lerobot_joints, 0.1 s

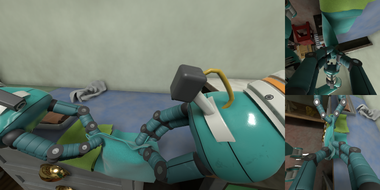R joints 95 54 -109 136 17 -28 138, 317 23 922, 21 71 -67, 95 1 31, 0, tips 0 -6 146, 12 6 147, -12 7 148. L joints 79 87 -107 135 -15 6 -34, 314 123 925, 19 -81 -55, 95 0 32, 0, tips 0 8 146, 12 -4 147, -12 -4 148. Torso joints 487. Base. Head 9 26. Camera 199 14 1076, 89 13 -44, 15 -99 0
{"right_j1.pos": 95.2, "right_j2.pos": 54.4, "right_j3.pos": -108.7, "right_j4.pos": 136.1, "right_j5.pos": 16.9, "right_j6.pos": -28.1, "right_j7.pos": 138.0, "right_grip.pos": 0, "right_thumb_x.pos": 0.0, "right_thumb_y.pos": -5.6, "right_thumb_z.pos": 146.1, "right_index_x.pos": 11.5, "right_index_y.pos": 5.7, "right_index_z.pos": 146.9, "right_middle_x.pos": -11.5, "right_middle_y.pos": 6.6, "right_middle_z.pos": 147.6, "left_j1.pos": 79.3, "left_j2.pos": 86.9, "left_j3.pos": -107.1, "left_j4.pos": 134.7, "left_j5.pos": -15.1, "left_j6.pos": 6.0, "left_j7.pos": -33.9, "left_grip.pos": 0, "left_thumb_x.pos": 0.0, "left_thumb_y.pos": 8.1, "left_thumb_z.pos": 146.2, "left_index_x.pos": 11.5, "left_index_y.pos": -3.9, "left_index_z.pos": 146.5, "left_middle_x.pos": -11.5, "left_middle_y.pos": -4.1, "left_middle_z.pos": 148.3, "t1.pos": 487.2, "forward.pos": 0.0, "left.pos": 0.0, "turn_left.pos": 0.0, "pan.pos": 8.6, "tilt.pos": 25.8}

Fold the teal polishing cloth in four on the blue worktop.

{"right_j1.pos": 92.5, "right_j2.pos": 53.9, "right_j3.pos": -108.3, "right_j4.pos": 136.0, "right_j5.pos": 15.0, "right_j6.pos": -29.3, "right_j7.pos": 137.6, "right_grip.pos": 0, "right_thumb_x.pos": 0.0, "right_thumb_y.pos": 14.0, "right_thumb_z.pos": 135.4, "right_index_x.pos": 11.5, "right_index_y.pos": -8.4, "right_index_z.pos": 139.7, "right_middle_x.pos": -11.5, "right_middle_y.pos": -10.1, "right_middle_z.pos": 139.3, "left_j1.pos": 76.5, "left_j2.pos": 86.3, "left_j3.pos": -106.3, "left_j4.pos": 134.6, "left_j5.pos": -15.9, "left_j6.pos": 4.8, "left_j7.pos": -35.4, "left_grip.pos": 0, "left_thumb_x.pos": 0.0, "left_thumb_y.pos": -11.3, "left_thumb_z.pos": 136.2, "left_index_x.pos": 11.5, "left_index_y.pos": 8.7, "left_index_z.pos": 140.1, "left_middle_x.pos": -11.5, "left_middle_y.pos": 13.2, "left_middle_z.pos": 139.9, "t1.pos": 487.4, "forward.pos": 0.0, "left.pos": -0.1, "turn_left.pos": 0.0, "pan.pos": 8.6, "tilt.pos": 25.9}
